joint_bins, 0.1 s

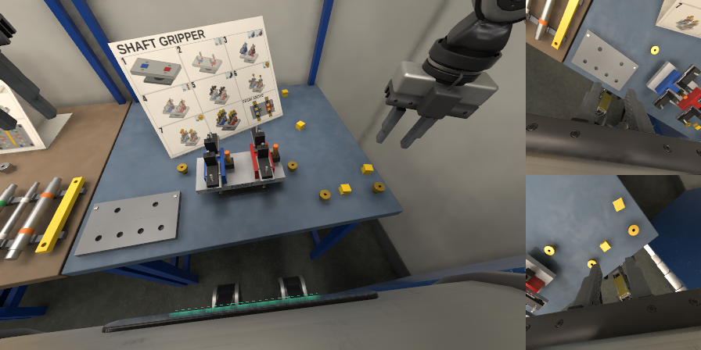R joints 94 72 -77 124 100 -102 -103, 345 -285 186, 0 1 -100, -41 -91 -1, 34. L joints 110 66 -77 115 -68 114 -100, 346 285 282, 0 0 -100, 44 -90 1, 34. Torso joints 383. Base. Head -6 54. Camera 112 -7 426, 58 -6 -81, -10 -100 0

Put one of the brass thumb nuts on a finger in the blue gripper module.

128 128 128 128 128 128 128 79 126 125 126 127 126 125 157 114 128 128 128 128 128 128
